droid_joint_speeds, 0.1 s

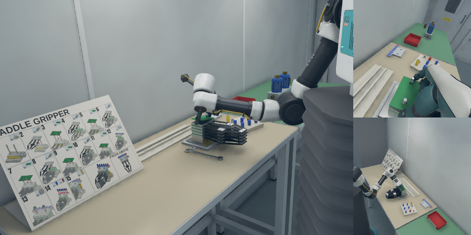R joints 20 2 83 -44 -106 120, 450 -381 964, 29 -25 -92, -58 -81 4, 55, tips 15 -2 126, 16 92 127, 7 45 62, -11 43 56, -22 42 51. Torso joints 463. Base. Camera 425 839 1394, 11 -94 -33, -99 -9 -7

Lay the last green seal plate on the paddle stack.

[-0.01, 0.00, 0.03, 0.00, -0.01, -0.01, 0.59, 0.000, 0.000, 0.000, 0.000, 0.000, 0.000, 0.000, 0.000, 0.000, 0.000, 0.000, 0.000, 0.000, 0.000, 0.000, 0.000, 0.000, 0.000, 0.00]
